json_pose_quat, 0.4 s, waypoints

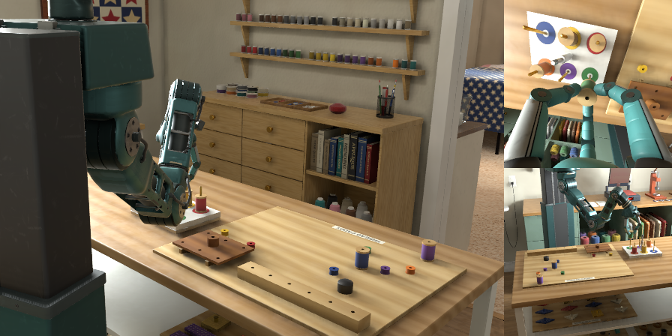R 571 167 974, 7 5 -100, -64 -76 -8, 25, tips 0 -21 152, 17 10 152, -18 11 152. Base. Camera -633 -582 1404, 88 39 -27, 42 -91 2
{"arm": {"position": [0.571, 0.167, 0.974], "rotation": [0.035, -0.939, 0.342, -0.027], "gripper": 0.025, "thumb": [0.000, -0.021, 0.152], "index": [0.017, 0.010, 0.152], "middle": [-0.018, 0.011, 0.152]}, "base": [0.000, 0.000, 0.000]}

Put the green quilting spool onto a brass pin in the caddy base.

{"arm": {"position": [0.569, 0.167, 0.970], "gripper": 0.010, "thumb": [0.000, -0.011, 0.148], "index": [0.007, 0.003, 0.147], "middle": [-0.007, 0.002, 0.146]}}
